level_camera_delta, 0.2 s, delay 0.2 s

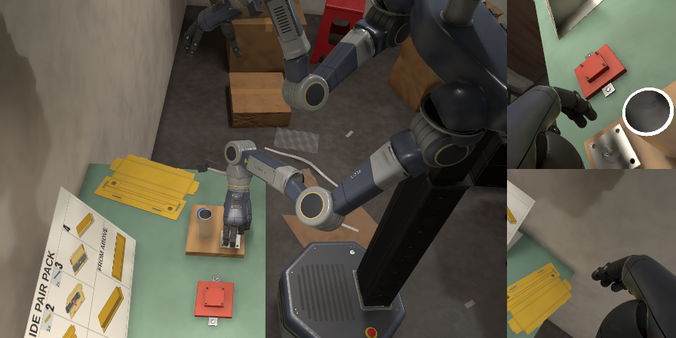R -53 654 957, 0 100 0, -100 0 -6, 96, tips 15 -12 123, 21 106 124, 4 106 125, -13 107 122, -28 104 102. L 9 1095 732, 0 100 0, 3 0 100, 68, tips 15 -5 124, 24 -89 125, 6 -89 125, -10 -40 66, -22 -39 60. Base. Camera 1173, 5 75 66, 100 -7 0

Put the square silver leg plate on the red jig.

L501503500500500500499t500500500i500501500m500500500r500500499l500500500
